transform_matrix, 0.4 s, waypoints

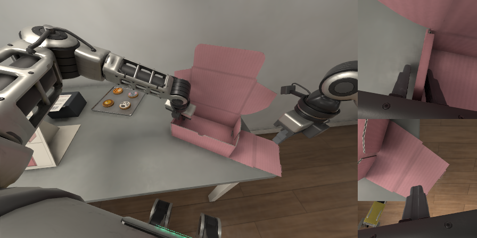R 401 -237 93, 1 0 -100, 57 -82 0, 0. L 487 108 25, 41 7 -91, -18 -97 -15, 25. Base. Head 15 48. Camera 115 20 421, 65 17 -74, 25 -97 0
right matrix: 0.819 0.574 0.011 0.401 0.574 -0.819 0.004 -0.237 0.011 0.004 -1.000 0.093; gripper: 0.000
left matrix: 0.895 -0.183 0.406 0.487 -0.229 -0.971 0.068 0.108 0.382 -0.154 -0.911 0.025; gripper: 0.025
base: 0.000 0.000 0.000
head: 0.258 0.830

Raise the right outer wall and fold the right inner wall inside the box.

right matrix: 1.000 -0.015 0.006 0.389 -0.015 -1.000 0.001 -0.300 0.006 -0.001 -1.000 0.039; gripper: 0.001
left matrix: 0.893 -0.172 0.416 0.488 -0.224 -0.971 0.080 0.108 0.391 -0.165 -0.906 0.018
